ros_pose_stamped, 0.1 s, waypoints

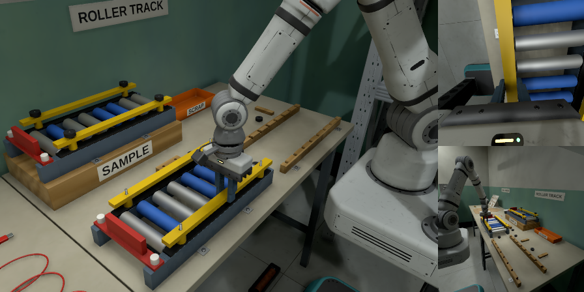R 354 345 88, -1 1 -100, 100 4 -1, 23. Base. Camera -51 850 622, 55 -65 -52, -75 -66 2
pose: {position: {x: 0.3544, y: 0.3454, z: 0.0885}, orientation: {x: -0.692, y: -0.722, z: 0.000, w: 0.005}}
gripper: {position: 0.0232}
base: {forward: 0.0000, left: 0.0000, turn_left: 0.000}

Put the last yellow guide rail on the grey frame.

pose: {position: {x: 0.3542, y: 0.3452, z: 0.0890}, orientation: {x: -0.694, y: -0.720, z: 0.001, w: 0.000}}
gripper: {position: 0.0362}
base: {forward: 0.0001, left: -0.0001, turn_left: 0.001}
